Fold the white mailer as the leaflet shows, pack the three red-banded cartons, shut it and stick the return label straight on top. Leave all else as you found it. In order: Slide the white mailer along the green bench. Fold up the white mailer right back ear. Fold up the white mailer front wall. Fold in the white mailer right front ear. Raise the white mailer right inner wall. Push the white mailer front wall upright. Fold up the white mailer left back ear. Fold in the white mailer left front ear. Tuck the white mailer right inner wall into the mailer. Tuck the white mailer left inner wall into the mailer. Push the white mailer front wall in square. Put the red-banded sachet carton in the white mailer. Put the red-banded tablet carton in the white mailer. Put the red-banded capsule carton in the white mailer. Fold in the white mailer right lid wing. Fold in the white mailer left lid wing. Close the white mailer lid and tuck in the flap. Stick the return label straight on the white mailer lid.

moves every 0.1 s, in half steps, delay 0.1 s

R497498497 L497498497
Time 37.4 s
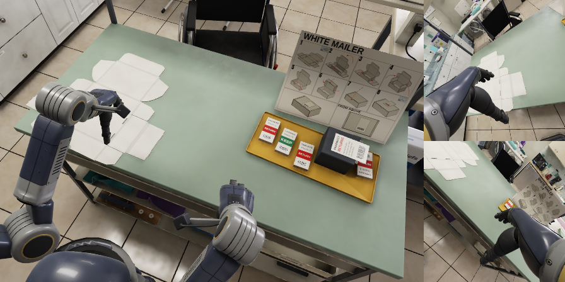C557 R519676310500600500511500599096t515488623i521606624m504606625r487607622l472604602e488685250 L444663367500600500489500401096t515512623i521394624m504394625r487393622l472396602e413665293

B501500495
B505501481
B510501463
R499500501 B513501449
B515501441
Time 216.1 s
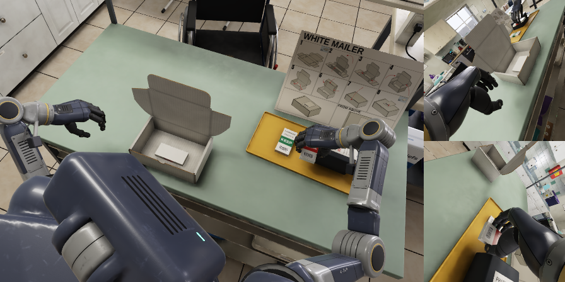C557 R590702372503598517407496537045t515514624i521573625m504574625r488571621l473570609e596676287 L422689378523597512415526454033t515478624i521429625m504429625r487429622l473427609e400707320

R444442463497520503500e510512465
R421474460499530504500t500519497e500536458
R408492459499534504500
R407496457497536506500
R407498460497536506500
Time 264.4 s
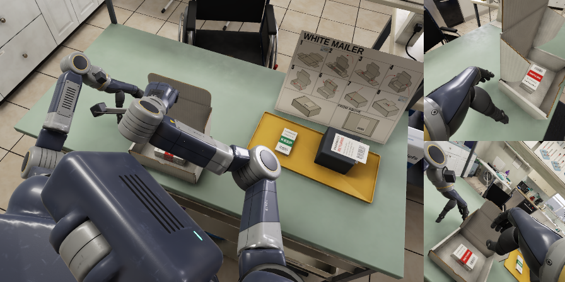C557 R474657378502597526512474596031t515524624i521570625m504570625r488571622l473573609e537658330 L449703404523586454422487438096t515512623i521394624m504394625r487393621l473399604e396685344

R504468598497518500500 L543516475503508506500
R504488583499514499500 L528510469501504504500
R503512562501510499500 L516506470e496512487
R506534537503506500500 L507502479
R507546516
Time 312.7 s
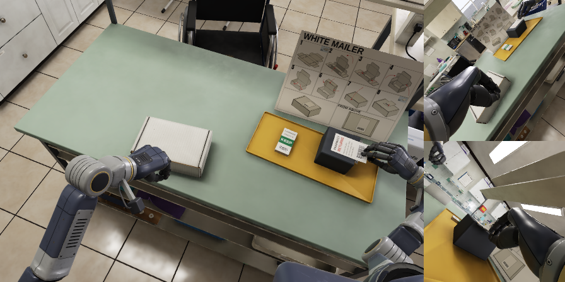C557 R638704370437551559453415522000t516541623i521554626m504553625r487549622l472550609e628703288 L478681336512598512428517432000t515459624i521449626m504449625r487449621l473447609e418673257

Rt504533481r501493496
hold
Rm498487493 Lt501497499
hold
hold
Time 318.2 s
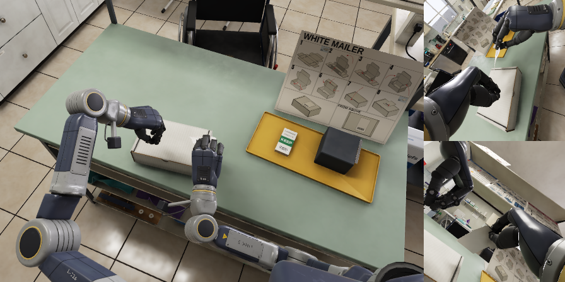C557 R506676360513542590495410543000t516543623i521551625m506552624r489543619l472549609e571713285 L470682365506600501408506460000t515459624i521449626m504449625r487449621l473447609e428659287

hold
B500501499
B501507495
B502516489
B503526483
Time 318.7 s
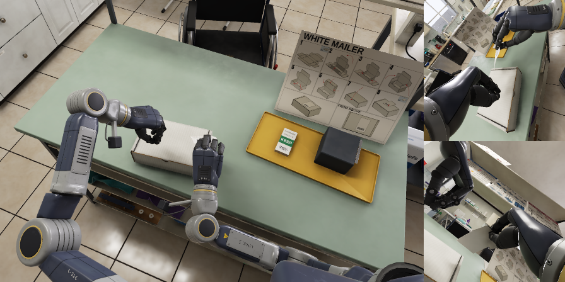C557 R507676360513542590495410543000t516543623i521551625m506552624r489543619l472549609e570713285 L470682366506600501408506461000t515459624i521449626m504449625r487449621l473447609e427659288

B505535477
B506543471
B507549466
B508554462
B509558460
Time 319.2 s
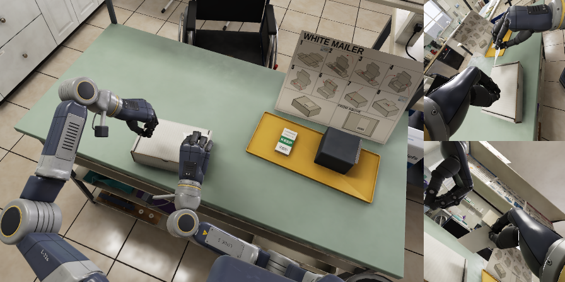C557 R498676363521542588499410543000t516543623i521551625m506552624r489543619l472549609e555713282 L462682372506600500405506470000t515459624i521449626m504449625r487449621l473447609e413659299

B509560459
B509560459
B509559459
B509556461
B508551465
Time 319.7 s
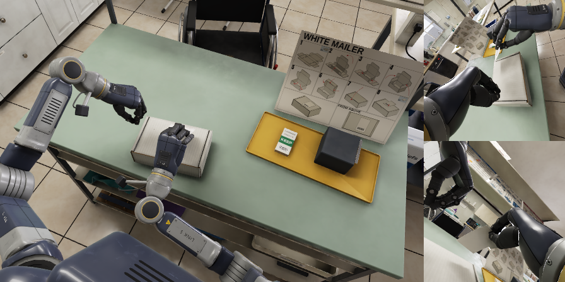C557 R486676370535542584506410543000t516543623i521551625m506552624r489543619l472549609e530713280 L452682384507600499401506485000t515459624i521449626m504449625r487449621l473447609e392659320

Rt504529484i498475486 B507545469
B505538473
B504530479
B503521486
B501511493
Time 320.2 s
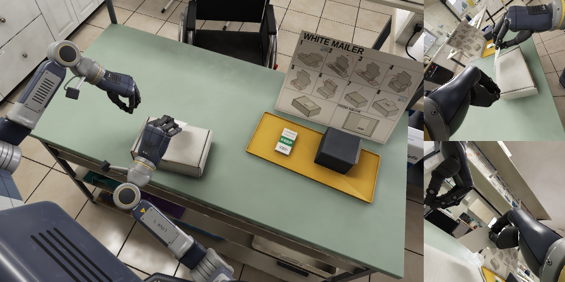C557 R479676376544542579510410542000t516543623i521551625m506552624r489543619l472549609e512713282 L447682394507600499400506497000t515459624i521449626m504449625r487449621l473447609e380659337

hold
hold
hold
hold
hold
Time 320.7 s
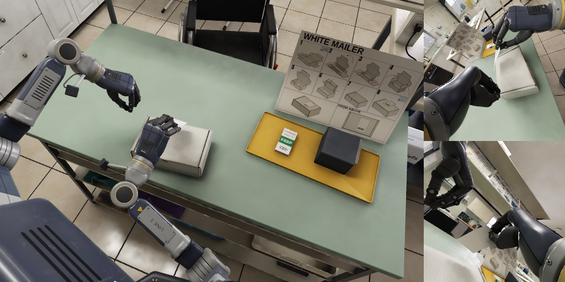C557 R479676376545542579511410542000t516543623i521551625m506552624r489543619l472549609e510713282 L447682395506600499400506498000t515459624i521449626m504449625r487449621l473447609e378659338

hold
hold
hold
Rt504528485i498474486m499487492
hold
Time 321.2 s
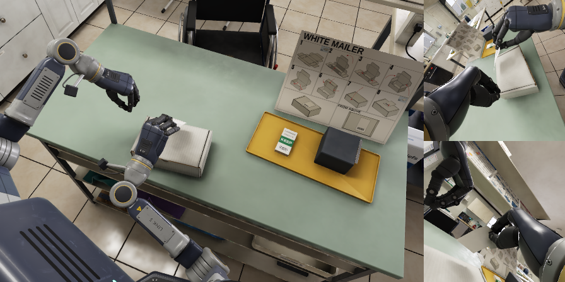C557 R478676376545542579511410542000t516543623i521551625m506552624r489543619l472549609e510713282 L446682395506600499400506498000t515459624i521449626m504449625r487449621l473447609e378659338

R504512499500498494500
R514536500499492484500
R518548501496490482500
R514542500497494486500
R506534497
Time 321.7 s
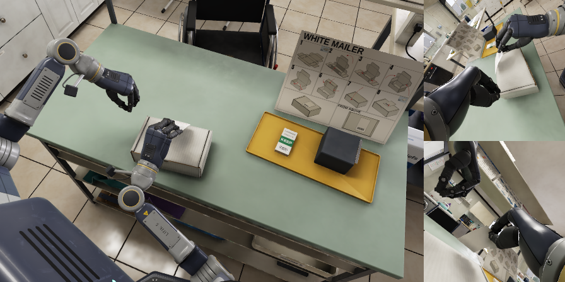C557 R481682377545539580501410544000t516543623i521551626m507551624r489543619l472549609e514716277 L446682395506600499400506498000t515459624i521449626m504449625r487449621l473447609e378659338

R501530490503500497500
R497528483504502499500 L521504496
R497528480504504499500 L559516489500498500500
R497530480506504500500 L586524485t501496499
R497532480506504500500 L593524486500498500500e544508519
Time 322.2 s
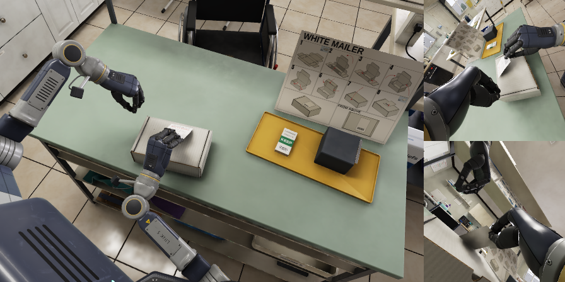C557 R481691374548536580497409542000t516543623i521551626m507551624r489543619l472549609e515718272 L452684394507600498400507497000t515459624i521449626m504449625r487449621l473447609e381660339

R496532482504506499500 L572518490e534502514
R496532484506506497500 L533508493
R497524489504504499500
hold
Rt505528485i497474485m499486491 Lt501497499
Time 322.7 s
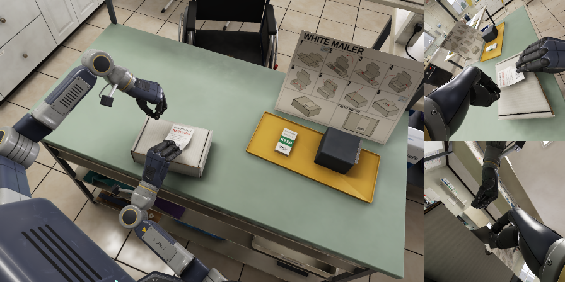C557 R480699370551531580498407537000t516543623i521551626m507552624r489543619l472549609e515718270 L467688393506600498400506496000t515459624i521449626m504449625r487449621l473447609e387661342

hold
R504502499m500487492
Ri497475486m502489494
Rm502491495 L508500497
R503502497500496500500m502490494 L542512489
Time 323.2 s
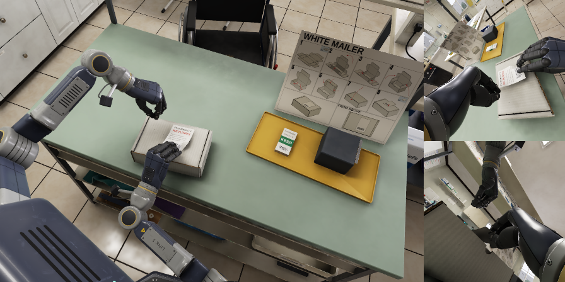C557 R479699370551531580498407537000t516542623i521551625m503551624r489543619l472549609e515718270 L466688393507600498400507496000t515459624i521449626m504449625r487449621l473447609e387661342

R501502496500494500500m501488493 L576526478
L585538475501502501500
L572542479e538512507
Rt504528486m499487492r500499499 L545542486
L523540492
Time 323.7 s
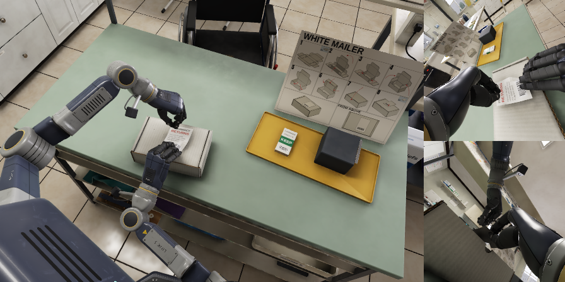C557 R479700370549531581497407537000t517542623i521551625m507551624r489543619l472549609e516718268 L483696388506600498400506497000t515459624i521449626m504449625r487449621l473447609e396665344

L510534496
Rt505529485m503491495 L504528496
L501516496
hold
Rt504529485i497474486m500489494 Lt501492497i499506498m500501499
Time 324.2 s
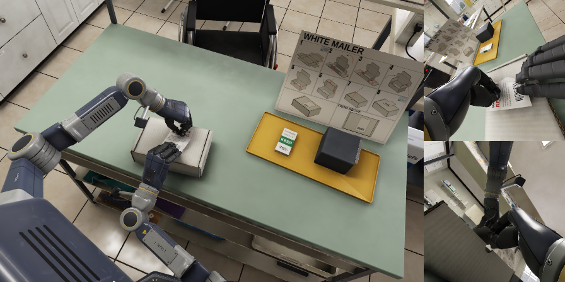C557 R479700370549531581497407537000t516542623i521551625m504551624r489543618l472549609e516718268 L486703388507600499400506497000t514459624i521449626m504449625r487449621l473447609e398669344

Lt502487495i499508497m500503499
Ri497474485m502490494 L501506499
Rm503493496 L501510499i499508497
Rm502492495 L501516499m500502499
Rt503529485m500489494r500501501 L501522499
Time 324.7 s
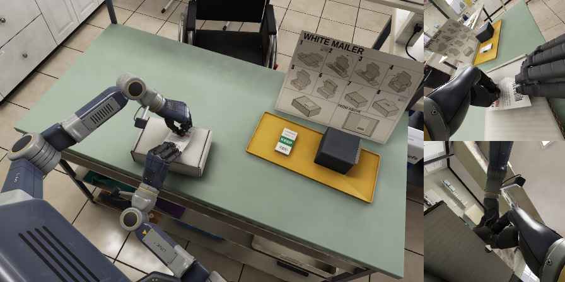C557 R479700370549531581497407537000t517542623i521551625m505551624r489543618l472549609e516718268 L486704387507600499400507497000t514457623i521450626m504450625r487449621l473447609e398669344

L501524499
hold
Ri497475486m497488493
hold
L501524499
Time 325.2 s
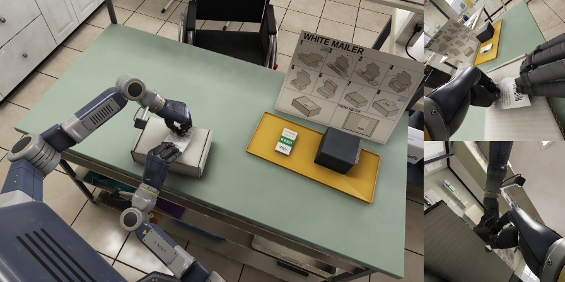C557 R479700370550531581497407537000t517541623i521551625m507550624r489544619l472549609e516718268 L486704387507600499400507497000t514457623i521449626m504450624r487449621l473447609e398669343

Rm500492495
L501516499
R503498500499498501500 L501508499
R503500500499496501500i497474485m502493496 L500506500500496500500
R504500499500494500500 L497506500500494500500
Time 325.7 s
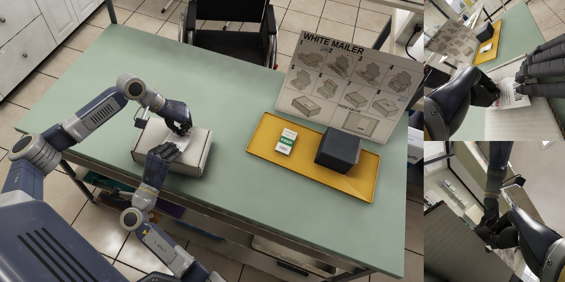C557 R479700370549531581497407537000t516542623i521551625m503550624r489544619l472549609e516718268 L486704388506600499400506497000t514457623i521449626m504450624r487449621l473447609e398669344

R504500499500492500500 L497506500500492500500
R503500500501492501500 L496506501500492500500
Rt503529485m501492495r500499499
R500500500500498500500
hold
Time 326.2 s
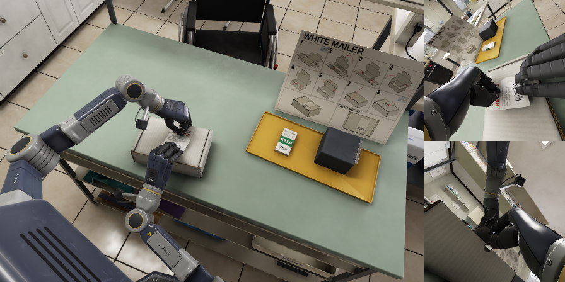C557 R480700370544531584496407537000t516542623i521551625m505550624r489544619l472549609e518719265 L486704388507600499401507491000t514457623i521449626m504450624r487449621l473447609e397670343

hold
L499502499
R501500499500498500500 L501498499
R503500497500496500500 L501496499
R507500496500492500500
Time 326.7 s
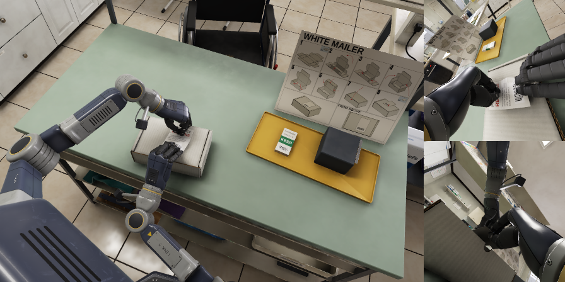C557 R480700370544532584495407537000t516542623i521551625m505550623r489544619l472549609e518719265 L486704388507600499401507491000t514457623i521449626m504450625r487449621l473447609e397670343

R509498494500492500500
R509498494500492500500
R507500496
R504500499
hold
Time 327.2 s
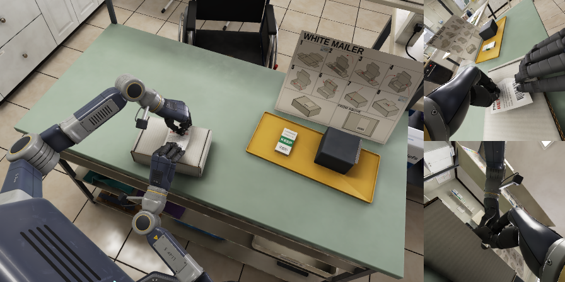C557 R481700369538532587493407537000t516542623i521551625m505551624r489544619l472549609e519720260 L486703388507600499401507491000t514457623i521449626m504450625r487449621l473447609e397669343

hold
Rm499491495r500498499
hold
Lt501497499i500504499m500500499
Rm501493497r501498499 Lt501499500i501502499m500499500
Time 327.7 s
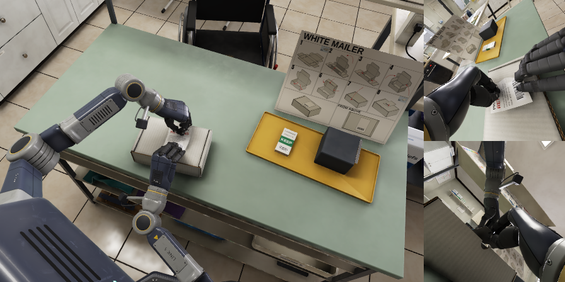C557 R481700370538532587493407537000t516542623i521551625m503551624r488543619l472549609e519720260 L486703388507600499401507491000t514457623i521449626m504450625r487449621l473447609e397669343

hold
R503498497
Rt503529485r500499500 Lt501498499
Lt501496498i499504499m500501500
Lt502491496i499507497m500502499
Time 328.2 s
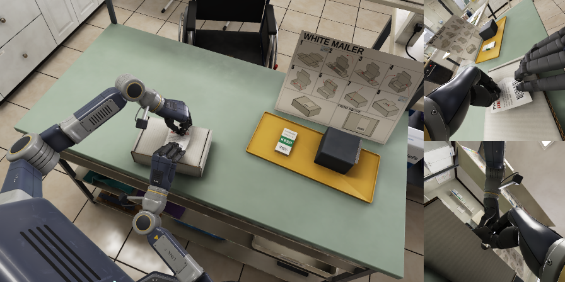C557 R481700370538532587493407537000t516542623i521551625m503551624r489542618l472549609e519720260 L486703388507600499401507491000t514458624i522449626m504449625r487449621l473447609e397669343

Lt502487496i498509497m500503499
R499500499501502501500 Lt502488496
R494500500501506501500
R492500500500508500500m502492496
R490498501500508500500 Li500508497
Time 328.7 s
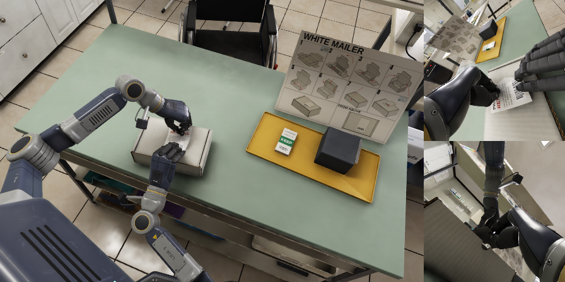C557 R481700370540531586494407537000t516542623i521551625m503551624r489542619l472549609e519720261 L486703388507600499401507491000t514456623i521449626m504449625r487449621l473447609e397669343

R492498500500508500500 Lt502498499i501503499m500501500
Rm500490494 Lt501500499i501501499m501500500
Lm501500500
Lt501498499
Rt503529485m503492496r500499499 Lt501498499
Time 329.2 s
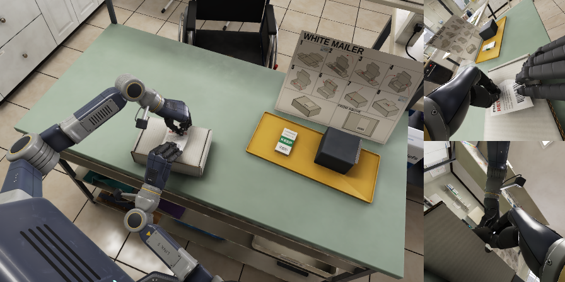C557 R479700370545531584496407537000t516542623i521550625m502551624r489542619l472549609e517719266 L486703388507600499401507491000t514459623i522451625m505449625r487449621l473447609e397669343

Lm499500500
hold
Ri497474485m501490494 L501494501
L503488506
L504482507
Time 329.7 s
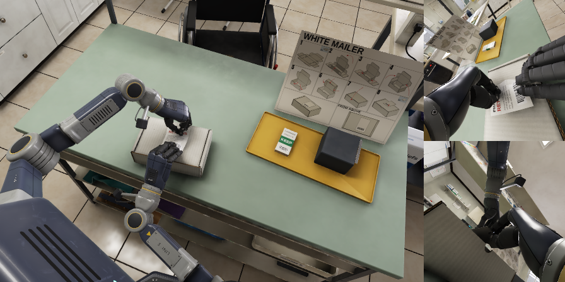C557 R480700370545531584496407537000t516542623i521550625m505551625r489542618l472549609e517719265 L486703388507600499401507491000t513460623i522452625m504449625r487449621l473447609e397669343

R504500499 L504480507
R506500497 L503484506i500498500
R507498496
R506498497
hold
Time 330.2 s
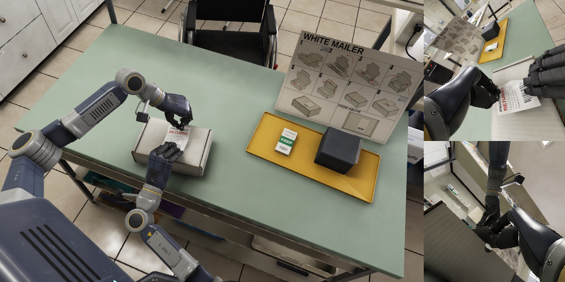C557 R480700370545532584496407537000t516542623i521550625m505551624r489542618l472549609e518719265 L487699391507600499401507491000t513460623i521452625m504449625r487449621l473447609e399667344

R503500497
hold
hold
L500510497t501498499
L499522499
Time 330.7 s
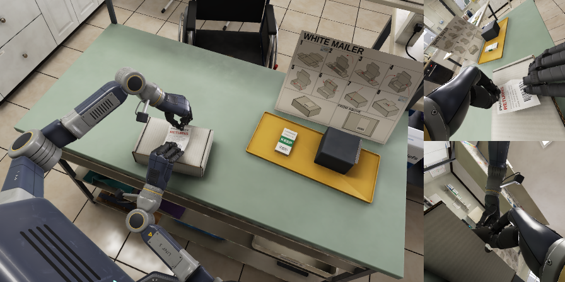C557 R481700370545531584496407537000t516542623i521550625m505551624r489542618l472549609e518719264 L487699391507600499401507491000t513460623i521452625m504449625r487449621l473447609e399667344

L499524499
L500518497
L500510497
Lt501495499i500499500
Lt502489497i500503498m500502499
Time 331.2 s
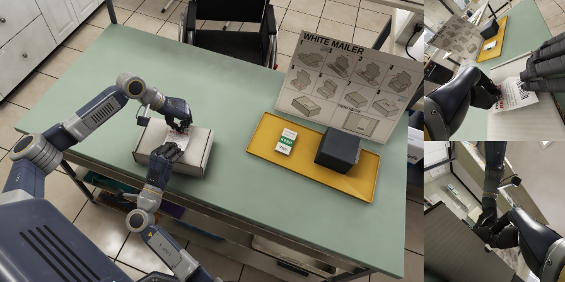C557 R481700370545531584496407537000t516542623i521551625m505551624r489542618l472549609e518719264 L486704391507600499401507491000t513460623i521452625m504450625r487449621l473447609e399670344

Lt503486496i500504498
Li499504498
L501508499
hold
L503510497t503488496i499505498
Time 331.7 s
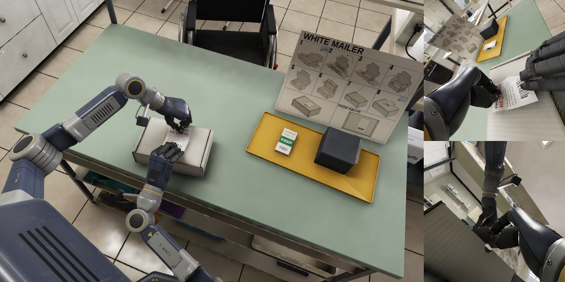C557 R481700370545531584496407537000t516542623i521551625m505551624r489542618l472549609e518719264 L486704391507600499401507491000t513458623i521452625m504450624r487449621l473447609e399670344

Lt503487496
hold
hold
R496500501501508499500 L503510500
R489500503501514499500
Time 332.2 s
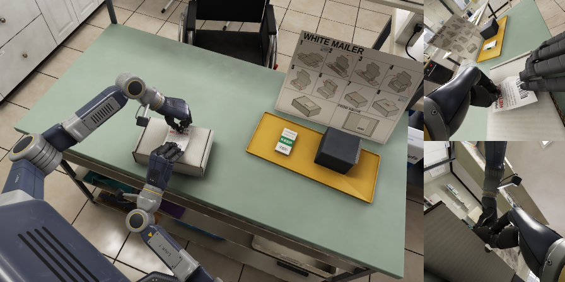C557 R481700370545531584496407537000t516542623i521551625m505551624r489542618l472549609e518719265 L486704390507600499401507491000t513457623i521452625m504449625r487449621l473447609e399670344

R490498501499510499500 L503510500499508501500
R497498500 L501508499499514501500
L501508499500510500500
hold
hold
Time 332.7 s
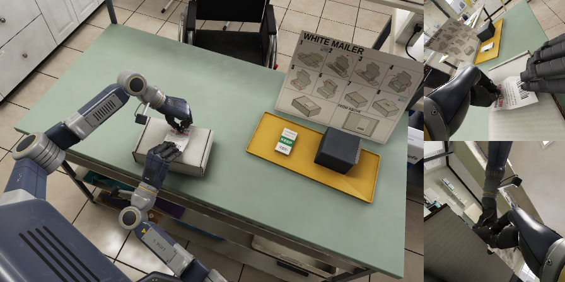C557 R479700370551531580498407537000t516542623i521551625m505551624r489542618l472549609e516718270 L486704391507600498400507497000t513457623i521452625m504449624r487449621l473447609e400669344

L501510499
L501514499
Ri497473484m499490494 L501520499
L501524499
L501528499
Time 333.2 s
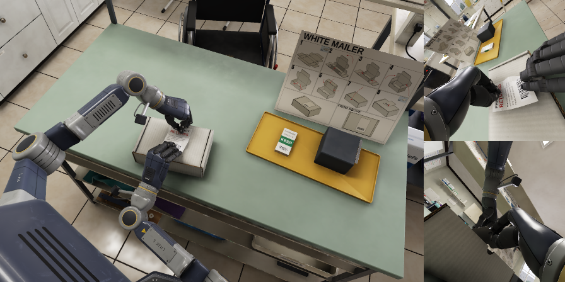C557 R479700370551531580498407537000t516542623i521551625m504551624r489542618l472549609e516718270 L486704390507600499400507498000t513457623i521451625m504449625r487449621l473447609e400669344

Rm503493496
hold
hold
R500496500t501515494i498486493m500496498 L501530499
R500494500t500499500i500501500m498500500r500501500 Li499506497
